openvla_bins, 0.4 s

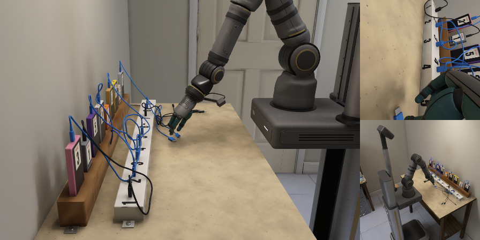R -14 33 1069, -32 78 53, -60 27 -76, 14, tips 12 21 104, 13 58 105, 6 37 62. Base. Camera 1243, 1 -95 -33

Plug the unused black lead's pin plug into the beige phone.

136 104 145 127 213 111 46 128 128 128 128 128 128 128 128 128 128 128 128
